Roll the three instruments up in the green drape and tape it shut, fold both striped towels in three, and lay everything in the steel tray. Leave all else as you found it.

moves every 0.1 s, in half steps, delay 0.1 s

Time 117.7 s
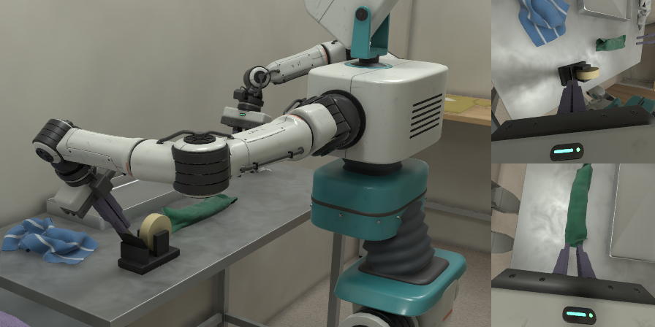C516 R495637693479593469417500556017e578554734 L442630577534579551544439566001e484575505

L501498502492500506500
L502496503485500510500
L505496507480500514500
L506496508479500515500
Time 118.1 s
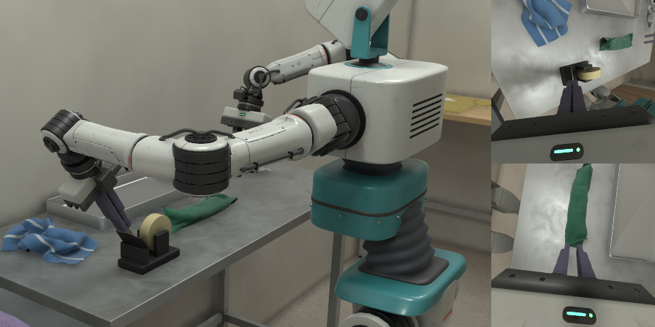C516 R495637693479593469417500556017e578554734 L442630577529585544547447571001e485574505

L505496507477502513500
L505498507479500512500
L505498507480500514500
L506498508480502514500
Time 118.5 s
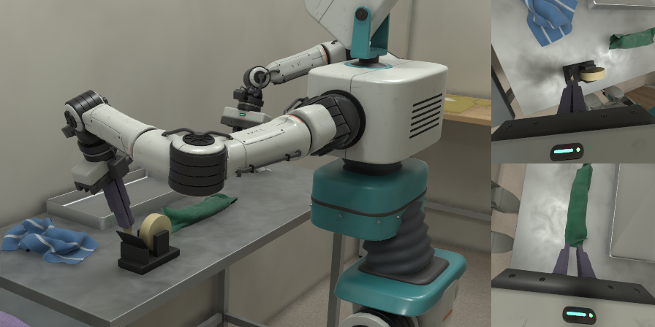C516 R495637693479593469417500556017e578554734 L443629579521593531551463577001e483575506

L506498508480500514500
L506498508482500512500
L506498508484500511500e482506520
L507498510487500509500e484502519
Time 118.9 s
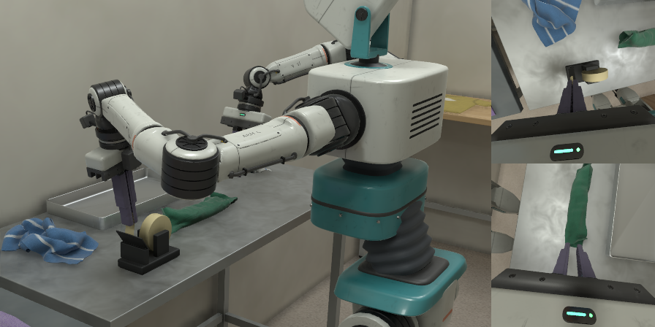C516 R495637693479593469417500556017e578554734 L445629581510598515555482582001e480577509

L507498510487500506500
L507498510487500506500
L507496507487500509500
L506492508490500507500
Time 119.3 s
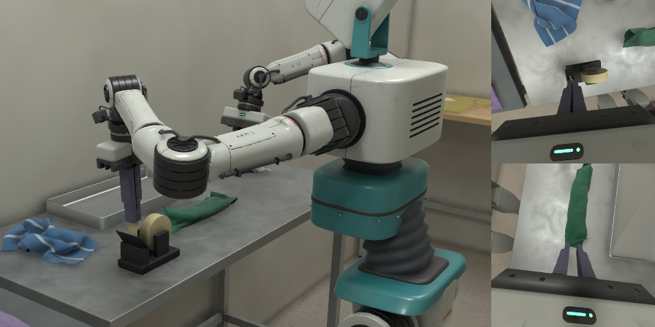C516 R495637693479593469417500556017e578554734 L446628583504600505555494583001e476578513

L506486508495500503500
L503486505
L502484503498500501500
L502484503
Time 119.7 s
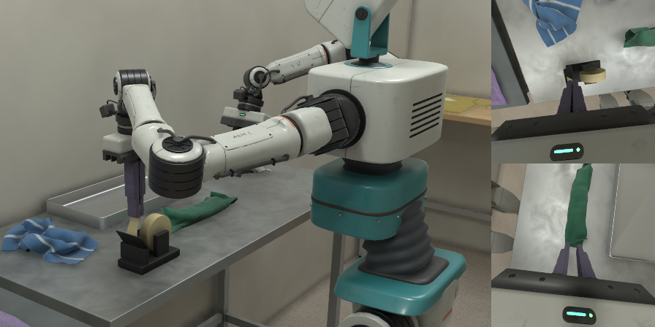C516 R495637693479593469417500556017e578554734 L447626584501600501555498583001e474579516

L501488502498500501500
L500492500
L500492500
hold
